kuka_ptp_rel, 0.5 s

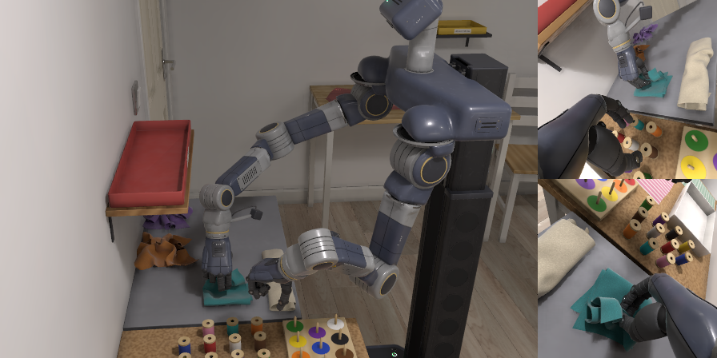R joints -2 66 -83 48 80 -63 -44, 519 71 36, 3 -30 -95, 0 95 -30, 0, tips 17 43 122, 23 58 125, 7 55 124, -10 43 56, -22 42 51. L joints 15 19 25 108 38 -114 -64, 416 283 142, 7 -7 -100, -70 70 -10, 44, tips 15 -17 124, 24 -77 125, 7 -77 125, -10 -40 66, -21 -39 59. Torso joints 580. Base. Camera 508 1289 942, -8 -89 -44, -100 9 0

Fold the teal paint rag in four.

R: PTP_REL {A1 1.16, A2 -1.04, A3 0.85, A4 0.81, A5 0.51, A6 1.39, A7 -1.60}
L: GRIP(44.6)
